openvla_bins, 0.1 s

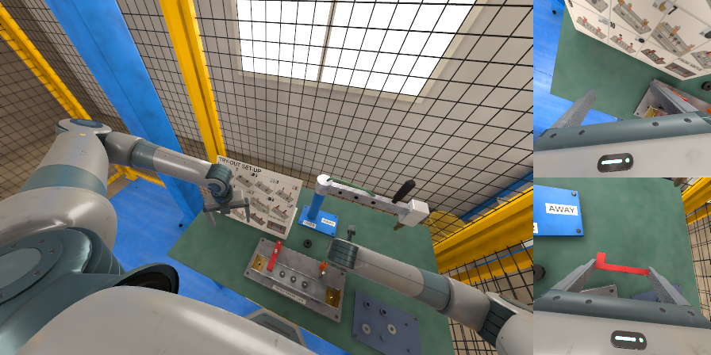R 344 329 708, 49 43 76, 74 27 -62, 118. L -146 178 728, 0 68 73, 99 -11 10, 128. Base. Camera 1668, 0 -68 -73

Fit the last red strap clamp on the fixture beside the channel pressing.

125 122 119 108 123 112 215 128 128 128 128 128 128 255 128 128 128
